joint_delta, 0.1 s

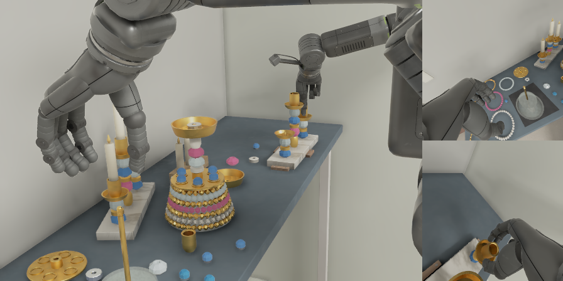R joints 27 85 -43 97 45 -73 93, 378 -610 113, 0 0 -100, 31 -95 0, 35, tips 15 21 124, 23 72 125, 6 72 125, -10 41 65, -22 39 58. L joints 48 116 -43 120 113 -50 13, 327 433 337, 0 -20 -98, -100 0 -1, 47, tips 15 -16 124, 21 -78 126, 4 -78 125, -12 -78 122, -27 -80 109. Torso joints 364. Base. Camera 13 841 518, 40 -86 -32, -91 -41 -5

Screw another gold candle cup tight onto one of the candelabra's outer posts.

R500500500500500499502498t500502500i500499500m500498500r500500501l500500501 L500500500500500500500501t500500500i500500500m500500500r500500500l500500500 B500500500
